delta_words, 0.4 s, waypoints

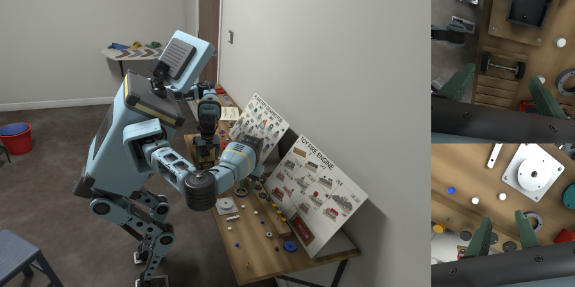R 155 768 931, 0 100 0, -87 0 50, 36. L -13 810 1204, 0 100 0, 96 0 27, 84. Base. Camera 871, 2 51 86, 100 -4 0

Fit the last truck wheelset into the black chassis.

R right 0 L left 1 down 37 away 1 B500500500
